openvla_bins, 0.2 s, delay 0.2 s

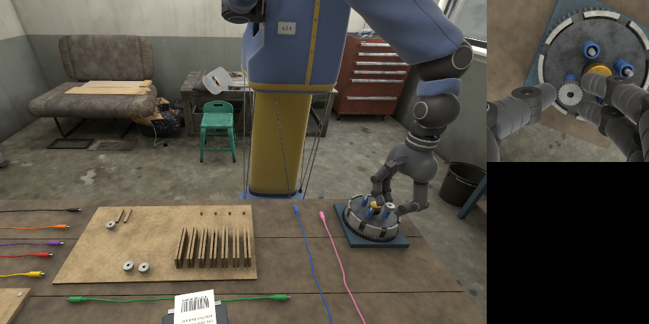R 394 111 665, -1 83 56, -38 -52 77, 22, tips 0 -23 176, 15 22 178, -15 21 178. Base. Camera 579, 1 -82 -57

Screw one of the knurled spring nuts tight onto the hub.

129 127 129 128 60 82 37 128 128 128 128 128 128 128 128 128 128 128 128
